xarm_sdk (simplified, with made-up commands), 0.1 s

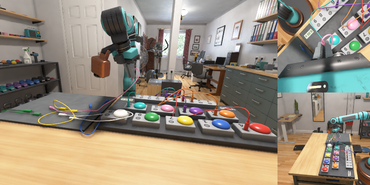R 564 252 187, -40 12 -91, 30 96 -1, 11. Base. Camera 1115 511 289, -89 -35 -29, -38 92 3
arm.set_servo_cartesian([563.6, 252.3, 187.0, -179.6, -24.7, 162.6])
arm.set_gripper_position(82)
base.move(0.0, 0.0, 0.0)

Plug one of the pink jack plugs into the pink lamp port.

arm.set_servo_cartesian([586.4, 322.2, 170.3, -179.9, -35.6, 174.8])
arm.set_gripper_position(2)
base.move(0.0, -0.1, 0.0)
